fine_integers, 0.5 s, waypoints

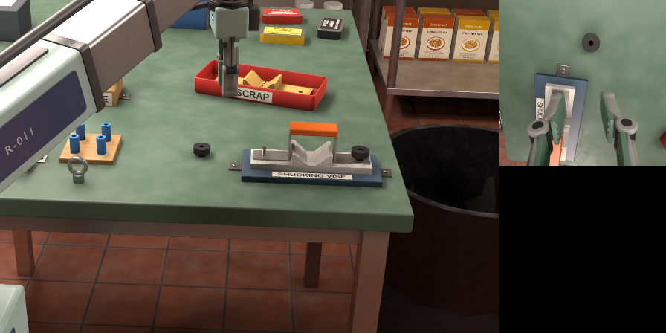R 608 -350 140, 0 -1 -100, 98 19 0, 36. Base. Camera -663 -397 653, 89 0 -46, 2 -100 4
60802,-34963,13973,19980,24221,-92,3589,0,0,0

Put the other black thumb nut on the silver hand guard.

61461,-30824,4852,9523,29918,-44,3592,3,12,0
